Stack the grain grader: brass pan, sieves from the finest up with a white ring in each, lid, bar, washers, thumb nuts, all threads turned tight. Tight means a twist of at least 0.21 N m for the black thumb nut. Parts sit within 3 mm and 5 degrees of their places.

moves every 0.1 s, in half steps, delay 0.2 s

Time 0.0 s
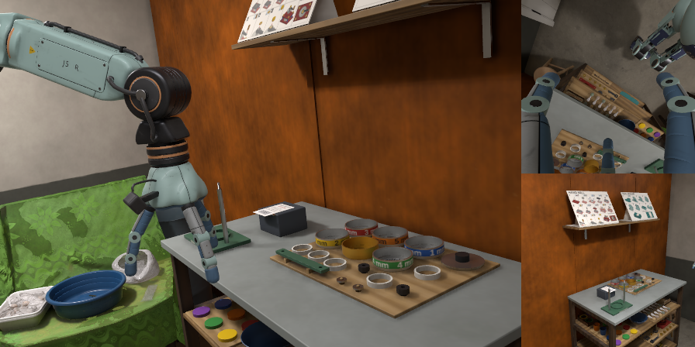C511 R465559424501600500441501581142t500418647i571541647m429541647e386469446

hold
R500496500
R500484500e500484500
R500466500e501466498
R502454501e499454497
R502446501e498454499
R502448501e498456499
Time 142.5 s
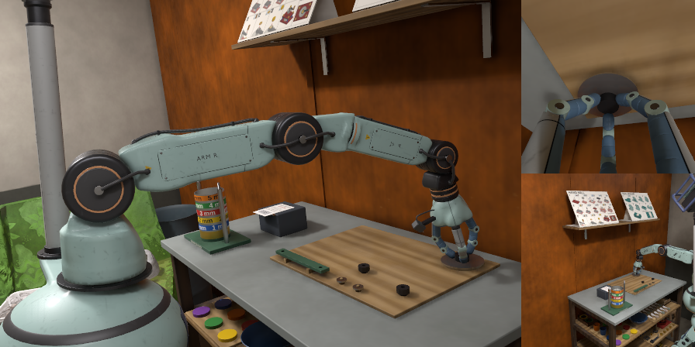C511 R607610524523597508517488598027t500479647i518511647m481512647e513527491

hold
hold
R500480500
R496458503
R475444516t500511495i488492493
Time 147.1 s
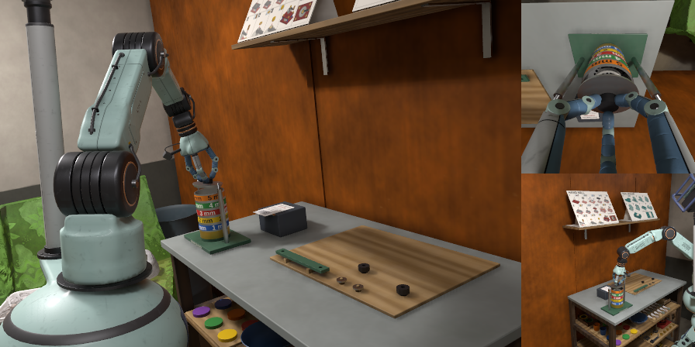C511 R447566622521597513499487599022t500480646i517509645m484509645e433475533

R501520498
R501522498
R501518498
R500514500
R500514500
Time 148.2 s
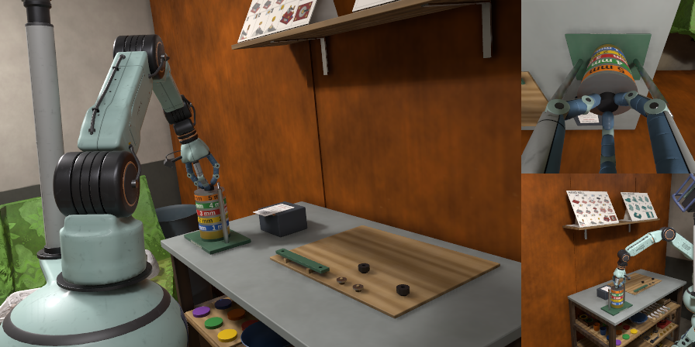C511 R448571622522597513499487599023t500480646i518508645m485509644e433476534

R500488500
R500482500
R500480500t501518491i483487489m513490492
hold
R500496500
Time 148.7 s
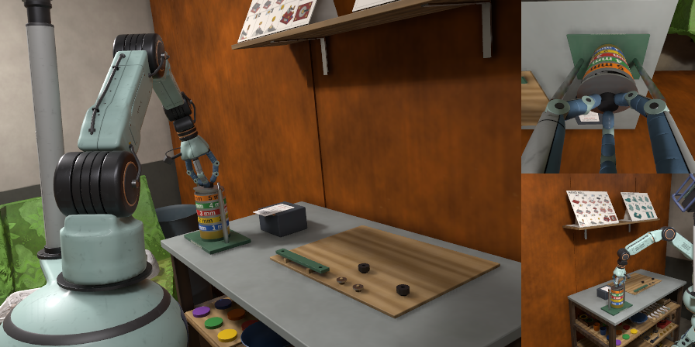C511 R448569622521597513499487599022t500480646i518508645m485509646e433476534

hold
hold
R500508500
R500518500499500502500
R500522500
R500516500
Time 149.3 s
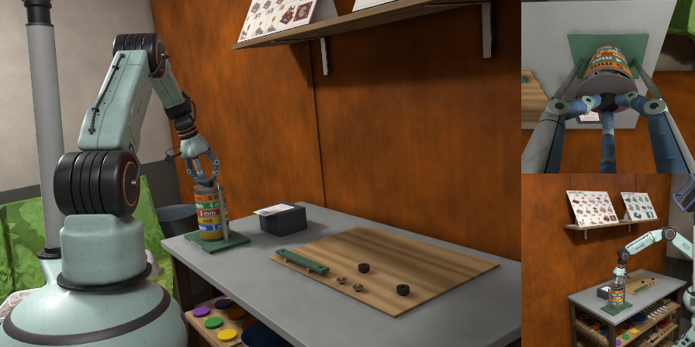C511 R448569622521597513499487599022t500480646i517509645m485509646e433476534

R498512499
hold
R500508500499500502500t501518491i482487489m512490493
hold
hold
R500498500
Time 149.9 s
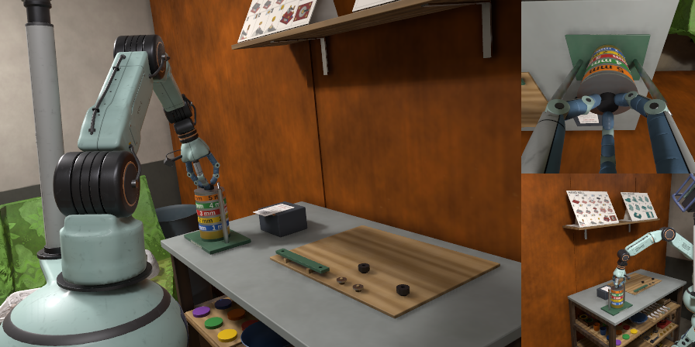C511 R448571622521597513499487599023t500480646i517508645m484509645e433476534

R500490500
R500482500
R500480500
R500486500
Rt501518491
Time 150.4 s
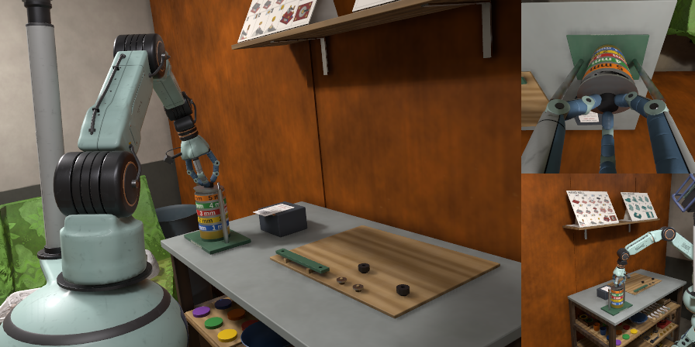C511 R448568622520597513499487599022t500480646i517509645m484509645e434476534

R500500500
hold
R498502499
R498510499
R498518499499500502500
R500520500
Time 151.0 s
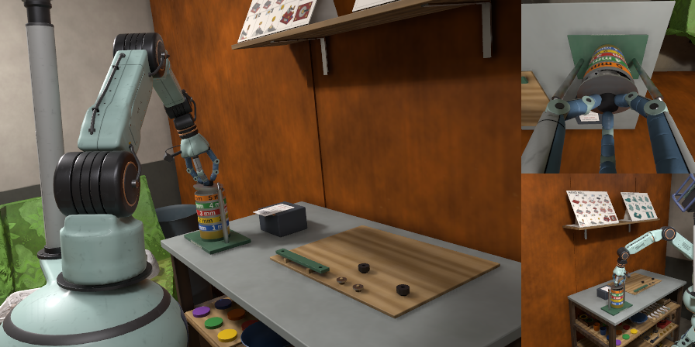C511 R447568622520597513499487599022t500481646i517509645m484509645e434475533

R500518500
Rt501517491m512490493
R500512500
R500512500t501518491i483486489m512490494
Rt501517491
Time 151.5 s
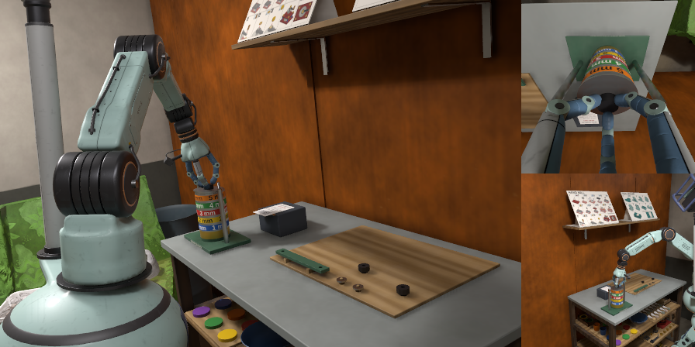C511 R447571622520597513499487599022t500480646i517509645m484509645e434477534

R500510500
R500502500
R500492500
R500486500t501518491
R500482500
R501486498
hold
